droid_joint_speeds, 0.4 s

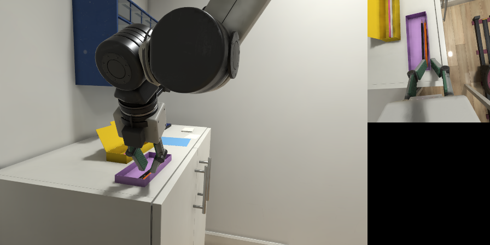R joints 11 54 147 -31 79 -98, 725 -263 44, 9 -53 -84, -100 -2 -9, 12. Torso joints 364. Camera 555 190 219, 20 -96 -17, -98 -21 4

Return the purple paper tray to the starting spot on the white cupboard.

[0.00, 0.08, 0.05, 0.00, 0.01, 0.02, 0.90, 0.000]
